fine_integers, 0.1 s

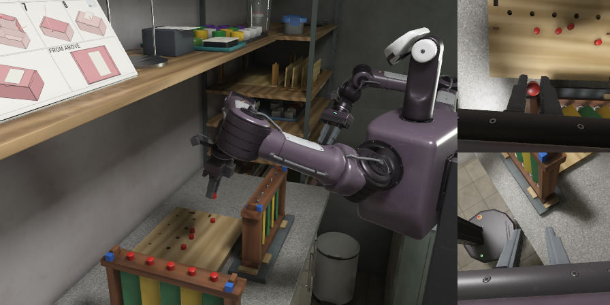R 451 -241 295, 5 61 -79, 100 -8 0, 30. L 505 287 256, 24 10 -97, 36 -93 0, 17. Base. Camera -315 1049 828, 65 -66 -37, -71 -70 0
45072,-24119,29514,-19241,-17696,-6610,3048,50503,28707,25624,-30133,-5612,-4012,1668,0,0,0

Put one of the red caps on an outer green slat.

45038,-24204,29512,-19245,-17691,-6616,3048,47131,24972,27185,-29762,-7033,-3766,0,1,-1,-1
